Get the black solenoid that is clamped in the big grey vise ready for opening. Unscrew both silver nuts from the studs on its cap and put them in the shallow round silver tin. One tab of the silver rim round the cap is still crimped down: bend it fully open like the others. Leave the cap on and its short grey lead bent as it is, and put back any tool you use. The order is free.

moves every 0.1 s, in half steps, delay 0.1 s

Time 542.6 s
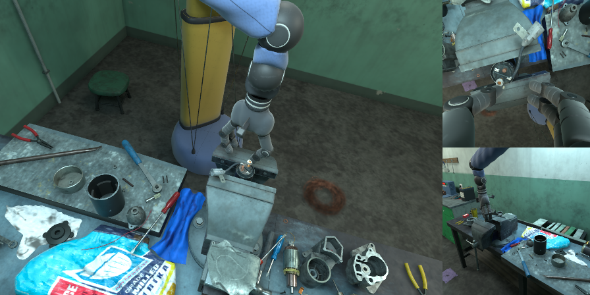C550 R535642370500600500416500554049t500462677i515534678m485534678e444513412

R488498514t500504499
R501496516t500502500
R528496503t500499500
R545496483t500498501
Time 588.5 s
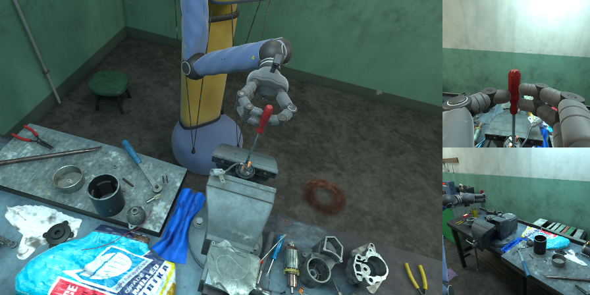C550 R540605362481513403402500519010t500480658i515513658m485513660e496664503

R496500492506500498500
R498500494504502500500
R498500494e522498501
R498500494502500500500e518500505
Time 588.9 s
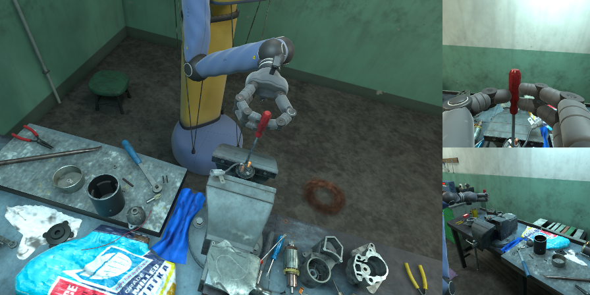C550 R540605359482518403402500519010t500480659i515513659m485513660e500663500

hold
R498500498
hold
hold
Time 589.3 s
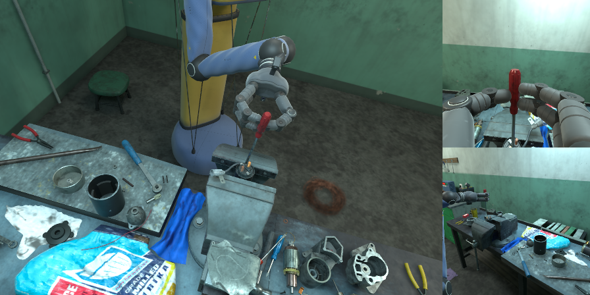C550 R539605359482519403402501519010t500480659i515513659m485513660e502663501

R498500490506500500500
R497502482512500498500
R495504476514500498500e541486479
R493506474514500498500e553486484
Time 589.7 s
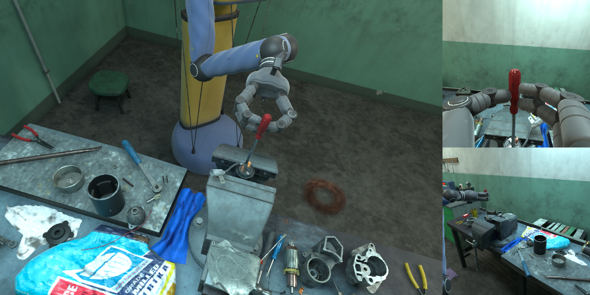C550 R539605357482524405402500519010t500480659i515513659m485513660e506662500

R495506476514500498500e558484486
R495508476514500496500e560482486
R493508476514502496500e558480486
R495510480514500498500e555478484
